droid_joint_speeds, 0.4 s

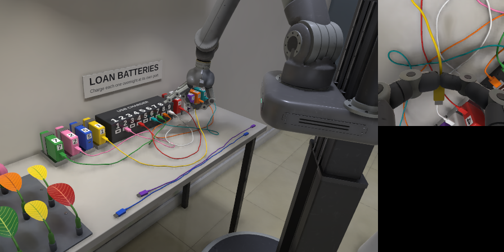R joints 60 39 22 126 152 -22 166, 402 -258 123, 7 3 -100, 99 14 7, 0, tips 0 -13 159, 30 126 156, 0 7 161, -30 123 159. Torso joints 868. Base. Camera 223 848 608, 16 -88 -46, -97 -22 8

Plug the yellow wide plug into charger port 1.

[-0.30, 0.20, 0.25, -0.26, -0.11, -0.30, -0.11, 1.00, 0.000, 0.000, 0.000, 0.000, 0.000, 0.000, 0.000, 0.000, 0.000, 0.000, 0.000, 0.000, 0.000, 0.000, 0.000, 0.000]
